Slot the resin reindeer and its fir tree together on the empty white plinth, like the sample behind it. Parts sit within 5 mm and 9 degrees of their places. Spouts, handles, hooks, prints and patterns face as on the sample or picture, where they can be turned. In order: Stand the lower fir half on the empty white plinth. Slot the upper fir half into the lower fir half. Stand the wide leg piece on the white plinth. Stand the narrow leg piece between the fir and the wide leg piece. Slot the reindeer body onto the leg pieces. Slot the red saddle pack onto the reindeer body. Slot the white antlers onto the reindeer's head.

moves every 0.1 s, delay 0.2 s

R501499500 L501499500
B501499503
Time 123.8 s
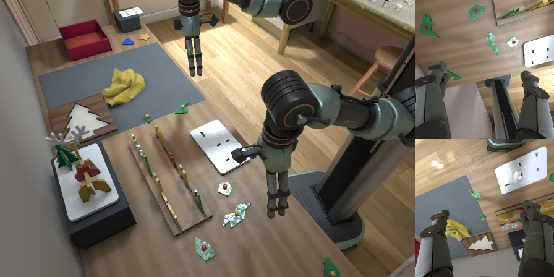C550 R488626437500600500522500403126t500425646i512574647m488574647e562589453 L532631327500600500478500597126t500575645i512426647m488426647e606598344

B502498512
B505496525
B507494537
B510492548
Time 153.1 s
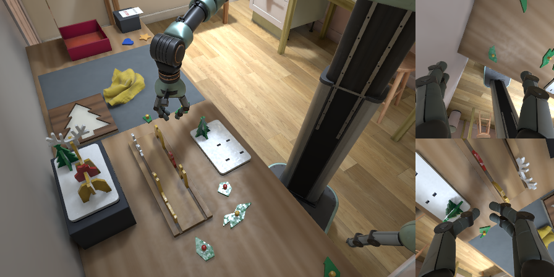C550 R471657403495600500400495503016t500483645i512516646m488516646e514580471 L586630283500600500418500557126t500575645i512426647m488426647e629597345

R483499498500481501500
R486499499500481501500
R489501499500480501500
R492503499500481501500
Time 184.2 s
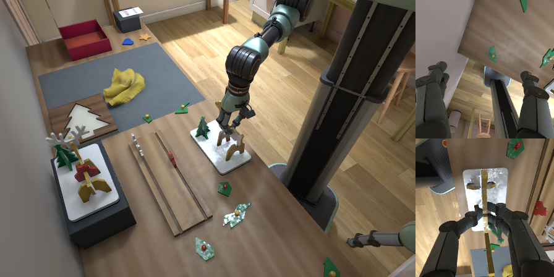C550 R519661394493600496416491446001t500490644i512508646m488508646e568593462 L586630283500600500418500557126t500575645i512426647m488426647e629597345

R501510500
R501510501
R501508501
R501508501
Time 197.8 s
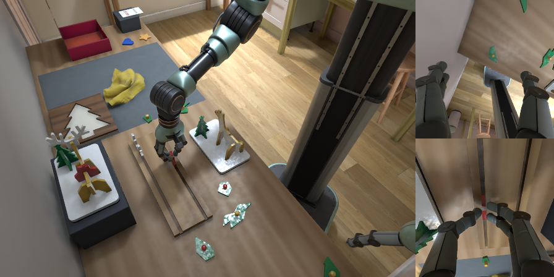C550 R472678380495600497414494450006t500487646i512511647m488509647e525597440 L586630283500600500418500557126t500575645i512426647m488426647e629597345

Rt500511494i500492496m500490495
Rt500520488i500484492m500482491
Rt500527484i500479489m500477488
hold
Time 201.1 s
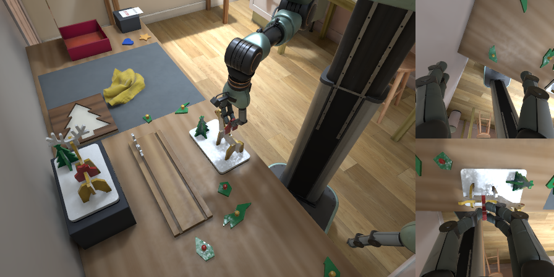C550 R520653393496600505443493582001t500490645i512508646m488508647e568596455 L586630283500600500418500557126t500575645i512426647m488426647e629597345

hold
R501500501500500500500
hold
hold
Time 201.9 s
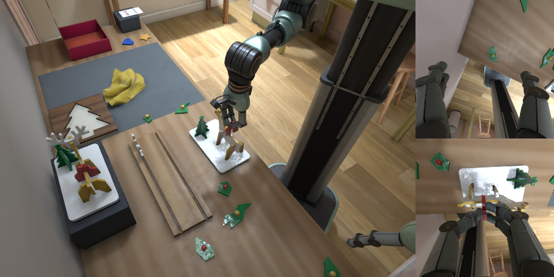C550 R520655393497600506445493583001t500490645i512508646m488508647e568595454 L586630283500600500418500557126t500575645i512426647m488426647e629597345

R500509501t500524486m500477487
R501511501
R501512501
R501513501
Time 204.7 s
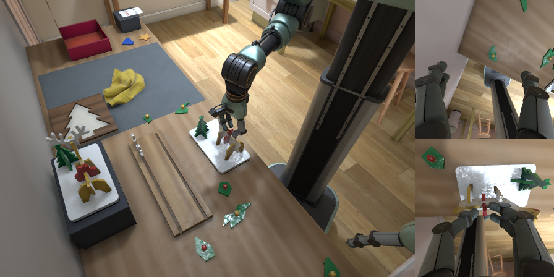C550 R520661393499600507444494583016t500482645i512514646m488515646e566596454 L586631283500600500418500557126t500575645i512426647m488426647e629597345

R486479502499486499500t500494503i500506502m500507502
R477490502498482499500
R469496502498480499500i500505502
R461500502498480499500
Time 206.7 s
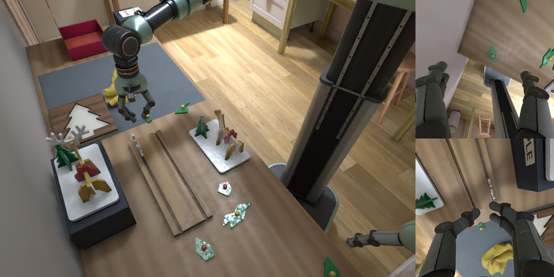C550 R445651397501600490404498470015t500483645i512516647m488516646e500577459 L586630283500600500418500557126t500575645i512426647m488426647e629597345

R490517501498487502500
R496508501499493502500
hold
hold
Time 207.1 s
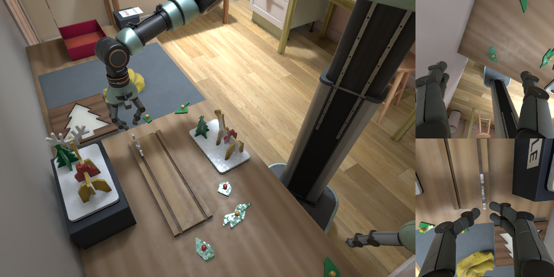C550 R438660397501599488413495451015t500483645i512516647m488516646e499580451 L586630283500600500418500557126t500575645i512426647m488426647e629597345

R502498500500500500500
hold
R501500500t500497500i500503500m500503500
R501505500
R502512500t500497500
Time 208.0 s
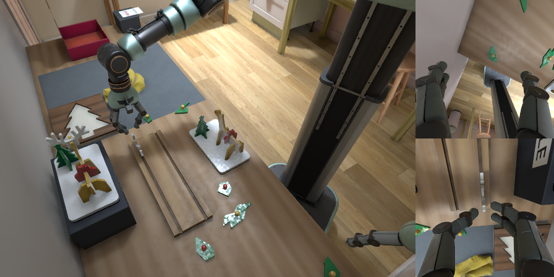C550 R438666397500599488414494450021t500480645i512519647m488519646e500582447 L586630283500600500418500557126t500575645i512426647m488426647e629597345

R502522501
R501514501
R501506501
hold
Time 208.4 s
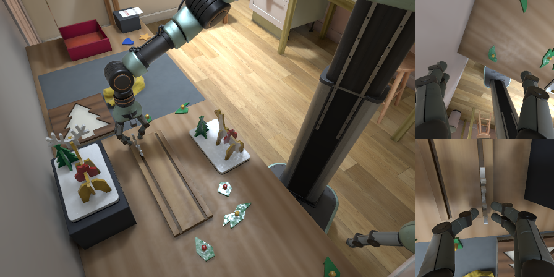C550 R438679397500599487413494450022t500480645i512519647m488519646e501585437 L586630283500600500418500557126t500575645i512426647m488426647e629597345

hold
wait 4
R502498500
hold
hold
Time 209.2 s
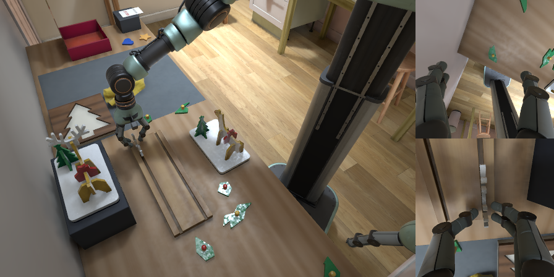C550 R438681397500599488414494450022t500480645i512519647m488519646e501585436 L586630283500600500418500557126t500575645i512426647m488426647e629597345

hold
Rt500505500i500495500m500495500
hold
Rt500505500i500495500
Rt500505500i500495500m500495500
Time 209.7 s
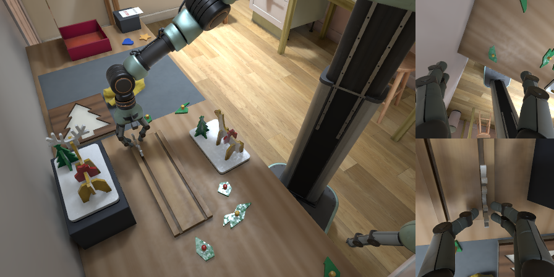C550 R438681397500599488414494450018t500482645i512517647m488517647e501585436 L586630283500600500418500557126t500575645i512426647m488426647e629597345

Rt500505500i500495500m500495500
Rt500505500i500495500m500495500
Rt500505500i500495500m500495500
Rt500500499i500499500m500495500
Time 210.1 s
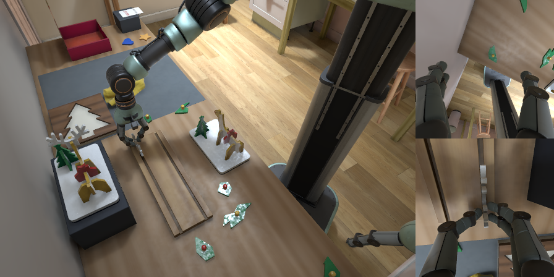C550 R438681397500599488414494450006t500488645i512511647m488511647e501585436 L586630283500600500418500557126t500575645i512426647m488426647e629597345

Rt500509496i500492497m500493497
Rt500519490i500485493m500486493
Rt500527484i500479488m500481489
Ri500480489m500482490
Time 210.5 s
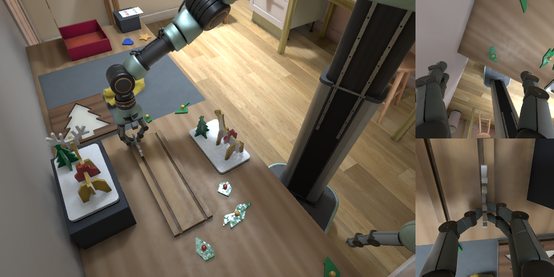C550 R438681397500599488413494450003t500489645i512509647m488508647e501585436 L586630283500600500418500557126t500575645i512426647m488426647e629597345

Ri500479489m500481490
Rt500525486
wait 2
R504491500500495500500
R507481500501490500500
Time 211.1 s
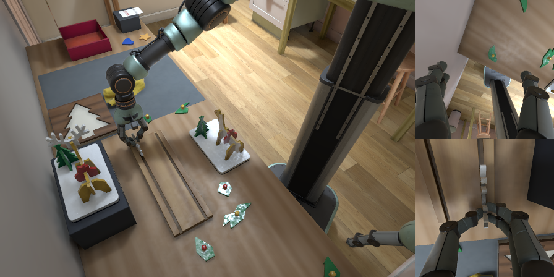C550 R438681397500599488413494450001t500491644i512509646m488508646e501585436 L586630283500600500418500557126t500575645i512426647m488426647e629597345

R511467502501485501500
R516455503501482501500
R523448503501481501500
R527447502501481500500
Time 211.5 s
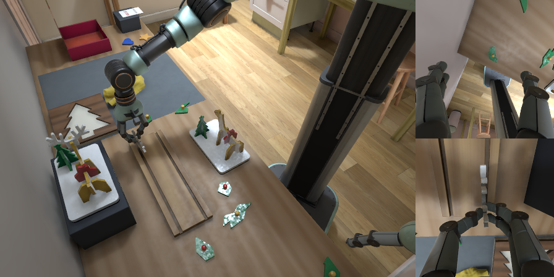C550 R440674397501599489420494440001t500491645i512509646m488508646e502585442 L586631283500600500418500557126t500575645i512426647m488426647e629598345

R531447502501481500500
R534449502501481500500
R537457502501481499500
R538467503501480499500
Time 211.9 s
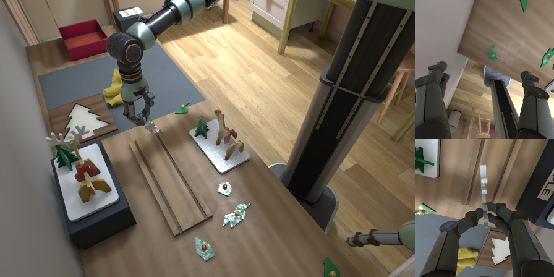C550 R450654398502600491439494421001t500491645i512509646m488508646e502578461 L586630283500600500418500557126t500575645i512426647m488426647e629597345

R538480503500479499500
R539491503500479499500
R538498503500480499500
R538499503501480499500
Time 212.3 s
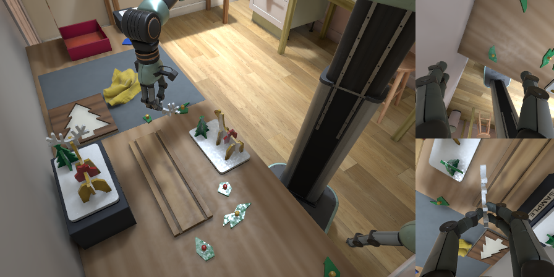C550 R465640399504600493464495407001t500491645i512509646m488508646e499566473 L586630283500600500418500557126t500575645i512426647m488426647e629597345

R539499503500479499500
R539499503500479499500
R538499503500480499500
R538498503500480499500
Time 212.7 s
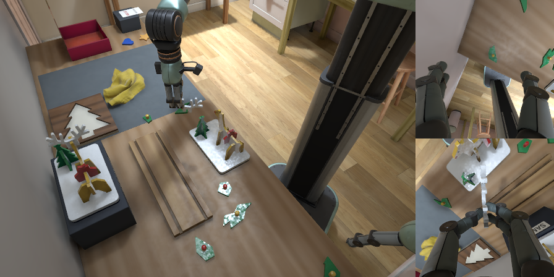C550 R481640400507600495493496400001t500491645i512509646m488508646e502566477 L586630283500600500418500557126t500575645i512426647m488426647e629597345

R536499503500480499500
R533499503500480499500
R528501503500479498500
R522502502500480498500
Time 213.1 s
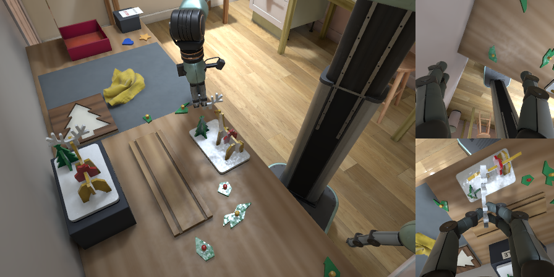C550 R496640401509600498522496402001t500491645i512509646m488508646e510571479 L586630283500600500418500557126t500575645i512426647m488426647e629597345

R516507502500483498500
R511510501499486499500
R506508501
R503503501500497500500
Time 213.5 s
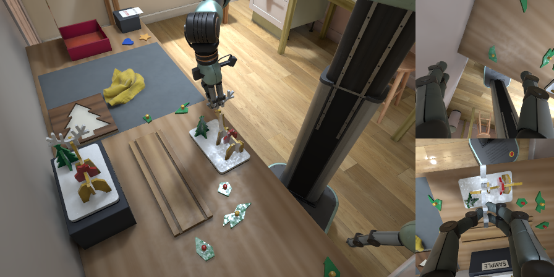C550 R505641402512599500547494412001t500491645i512509646m488508646e519578478 L586630283500600500418500557126t500575645i512426647m488426647e629597345

hold
R500499500
hold
R499501501499500500500
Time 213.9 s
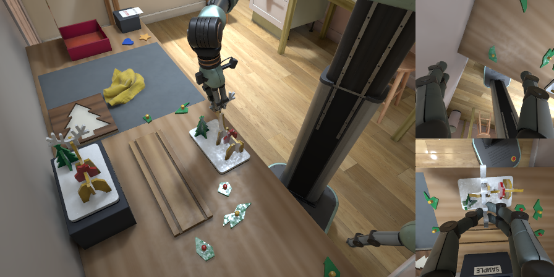C550 R506643402512599501554494416001t500491645i512509646m488508646e523580478 L586630283500600500418500557126t500575645i512426647m488426647e629597345

R498504501498500499500
R499506502
R500506501
R501505500
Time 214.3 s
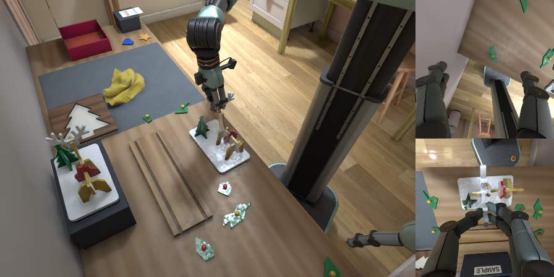C550 R506644402513599499554492416001t500491645i512509646m488508646e522579478 L586630283500600500418500557126t500575645i512426647m488426647e629597345

R501505500
R502504500500499500500
R502503500
R502504501497501503500
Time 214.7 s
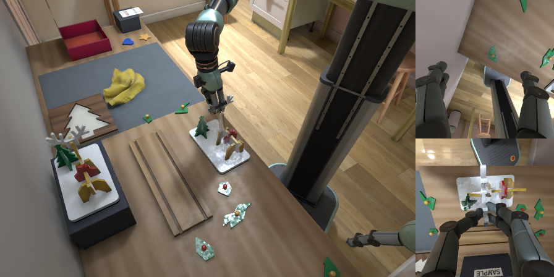C550 R505647402514599499554492416001t500491645i512509646m488508646e523580478 L586630283500600500418500557126t500575645i512426647m488426647e629597345

R502505501494503507500
R502503502495503506500
Rt500524486m500479489
hold
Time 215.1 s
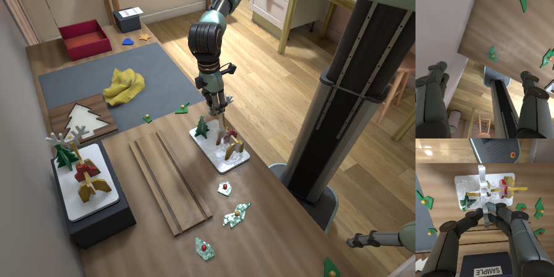C550 R506649402510599495553491416000t500491645i512508646m488509646e525580480 L586631283500600500418500557126t500575645i512426647m488426647e629597345

hold
R501501501495502504500
R502501502492504506500
R502502502493503505500
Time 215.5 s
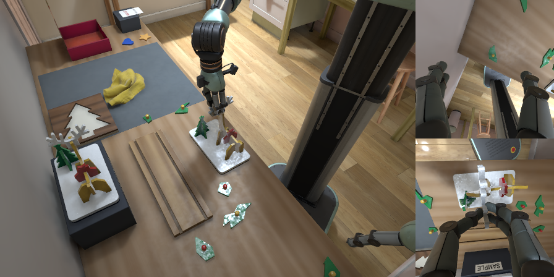C550 R506649402508600493552490415000t500491644i512508646m488509647e526579481 L586630283500600500418500557126t500575645i512426647m488426647e629597345

R502502501
R501502500
hold
hold
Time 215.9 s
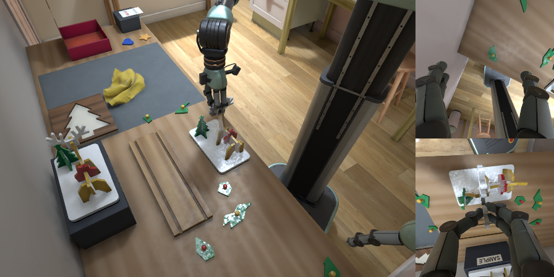C550 R506649402502599486550487414000t500491644i512508646m488509647e526574485 L586630283500600500418500557126t500575645i512426647m488426647e629597345

hold
R501502501498502502500
R502503501496503504500
R502505501t500524487i500481491m500478488
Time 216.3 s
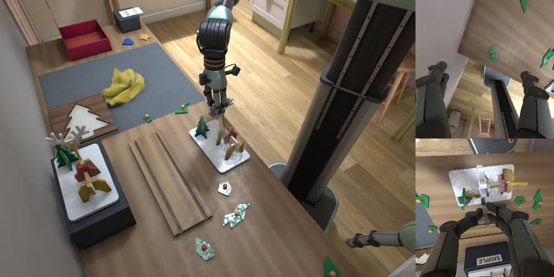C550 R506649402502599486550487414000t500491644i512508646m488509647e526575485 L586631283500600500418500557126t500575645i512426647m488426647e629597345

R501506501
R500507501
R500506500
hold
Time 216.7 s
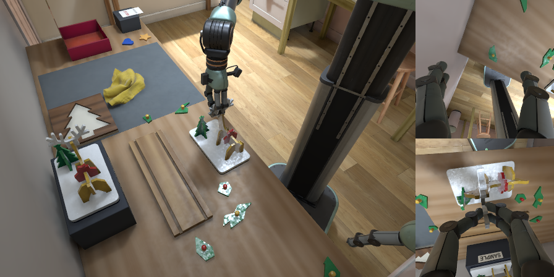C550 R506651402498598483548486414000t500491644i512508645m488509647e528574487 L586630283500600500418500557126t500575645i512426647m488426647e629597345

hold
R501502501
hold
Rt500518491i500486494m500483491
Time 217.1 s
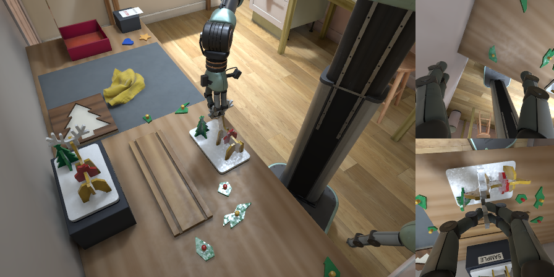C550 R506652402498598483548486414000t500491644i512508645m488509647e529575486 L586630283500600500418500557126t500575645i512426647m488426647e629597345

R500500500502500496500t500506497i500495498m500494497
R499499500504500493500t500499500i500501500m500501500
R499499499503500495500t500498500i500502500m500502500
Rt500497500i500503500m500503500
Rt500496500i500504500m500504500
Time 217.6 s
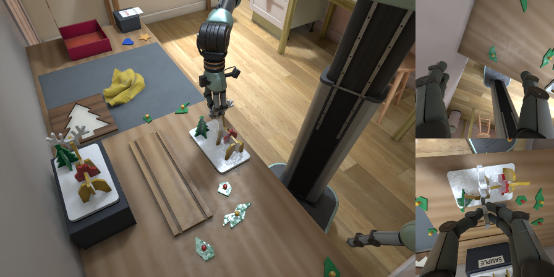C550 R506652402503599485548486413003t500490645i512509646m488510647e527576485 L586630283500600500418500557126t500575645i512426647m488426647e629597345

R502499501500500500500t500491500i500508500m500507499
Rt500493501i500507501m500506500
hold
Rm500502500
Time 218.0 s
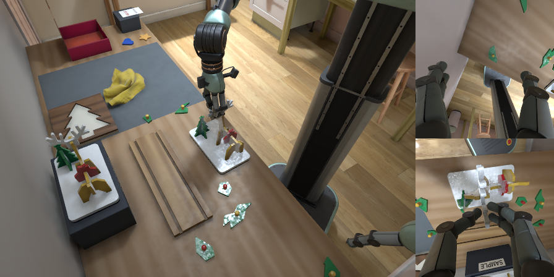C550 R506652402505599487547486413012t500485645i512513646m488515647e526576484 L586630283500600500418500557126t500575645i512426647m488426647e629597345

hold
Ri500501500
hold
R501500501
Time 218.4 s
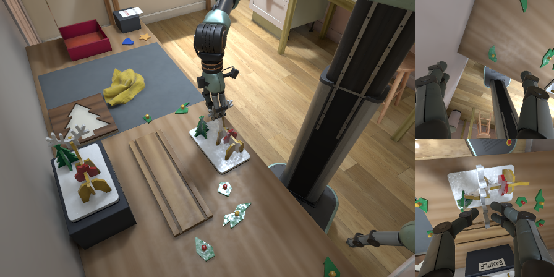C550 R506652402505599487547486413021t500480646i512518647m488519647e526576484 L586630283500600500418500557126t500575645i512426647m488426647e629597345

hold
R501500501
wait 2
R501493501t500492500i500508500m500508500
R501485501t500488500i500512500m500512500
R500473500
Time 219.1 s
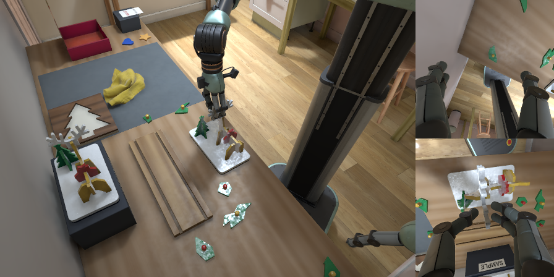C550 R506652402505599487547486413021t500480646i512519647m488519647e526576484 L586630283500600500418500557126t500575645i512426647m488426647e629597345

R500465500i500506500
R501465500
R502471500
R501474500
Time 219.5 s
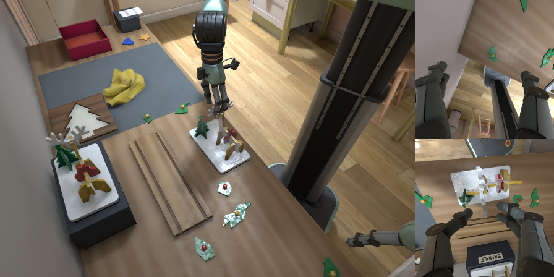C550 R505642402505599487547486413044t500469646i512530647m488530647e515567487 L586630283500600500418500557126t500575645i512426647m488426647e629597345

R501478501
R501483501
R503490500
R503495499e485478485
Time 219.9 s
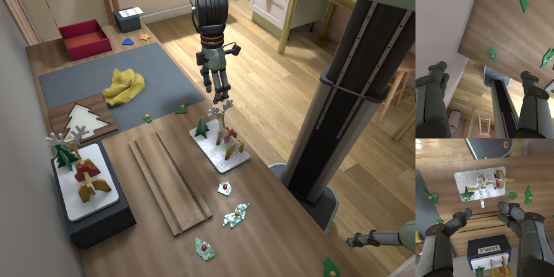C550 R505632403505599487547486413045t500468646i512530647m488531647e494544483 L586630283500600500418500557126t500575645i512426647m488426647e629597345

Re496495496
R501498502500500500500
Re500500500
hold
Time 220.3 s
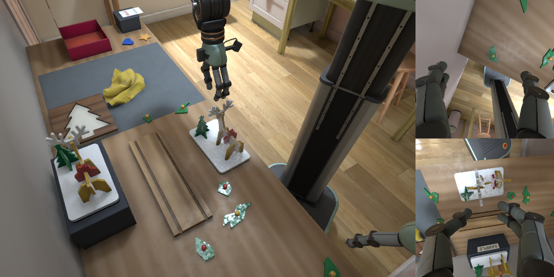C550 R506630402505599487547486413045t500468646i512530647m488531647e485532476 L586630283500600500418500557126t500575645i512426647m488426647e629598345

hold
hold
hold
hold
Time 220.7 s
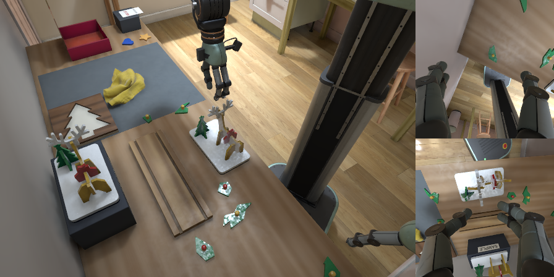C550 R505630402505599487547486413045t500468646i512530647m488531647e485531476 L586630283500600500418500557126t500575645i512426647m488426647e629597345

hold
hold
hold
hold
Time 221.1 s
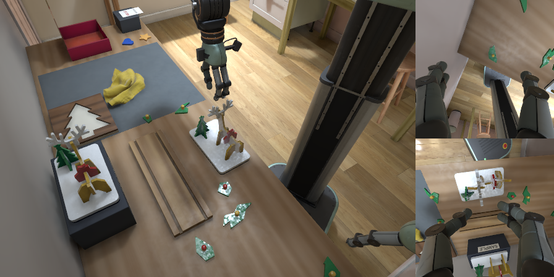C550 R505630402505599487547486413045t500468646i512530647m488531647e485531476 L586630283500600500418500557126t500575645i512426647m488426647e629597345

hold
hold
hold
hold
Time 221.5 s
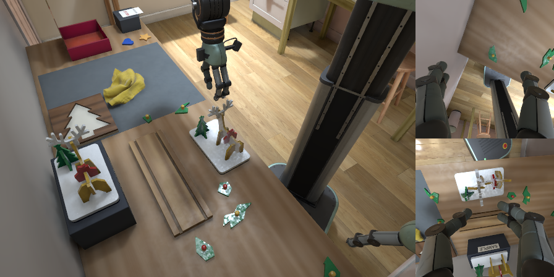C550 R505630402505599487547486413045t500468646i512530647m488531647e485531476 L586630283500600500418500557126t500575645i512426647m488426647e629597345

done
